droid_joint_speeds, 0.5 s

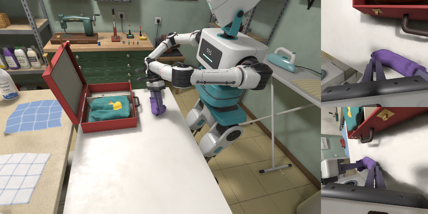R joints 47 67 -74 105 128 -46 17, 389 -140 33, 2 83 -56, -19 -54 -82, 4. L joints 88 -9 -106 72 -82 102 100, 375 0 46, -16 43 -89, 29 -84 -46, 9. Torso joints 344. Base. Camera 618 729 681, -24 -74 -63, -96 26 7

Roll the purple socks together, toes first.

[0.00, 0.00, 0.00, 0.00, 0.00, 0.00, 0.00, 1.00, -0.01, 0.06, -0.02, 0.08, 0.02, 0.01, 0.07, 0.95, 0.000, 0.000, 0.000, 0.000]
